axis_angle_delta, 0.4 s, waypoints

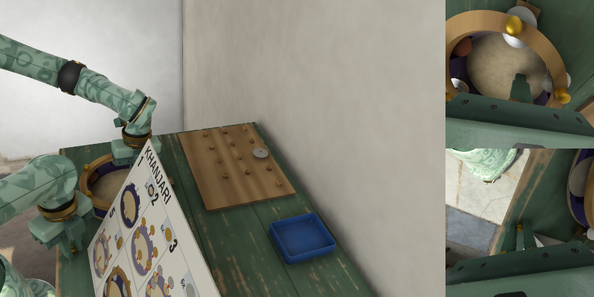R 446 -33 15, 0 1 -100, 45 89 0, 14. L 510 190 14, -8 -11 -99, 83 55 -12, 0. Base. Camera 781 -471 676, -6 78 -62, 99 13 6

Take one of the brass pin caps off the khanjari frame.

right position: 0.1 0.0 -0.1; rotation: -0.91 0.35 -0.22 0.1; gripper: 3.2
left position: 0.0 0.0 -0.8; rotation: -0.95 0.29 -0.04 0.2
base: 0.0 0.0 0.0
